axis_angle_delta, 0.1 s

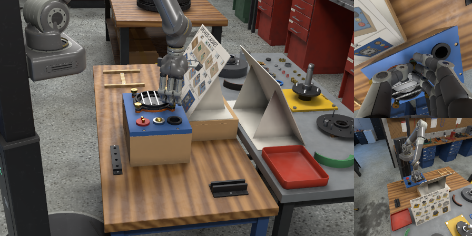R 448 -190 992, -3 -3 -100, -76 -65 4, 3, tips 0 -11 174, 30 8 176, 0 15 177, -30 9 176. Base. Camera -371 -1417 1694, 50 73 -47, 84 -54 5

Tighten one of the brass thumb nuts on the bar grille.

position: 0.0 0.0 -0.6; rotation: 0.00 0.00 -1.00 29.5; gripper: 0.1; thumb: 0.0 -0.1 0.0; index: 0.0 0.3 0.1; middle: 0.0 -0.3 0.0; ring: 0.0 0.3 0.1
base: 0.0 0.0 0.0
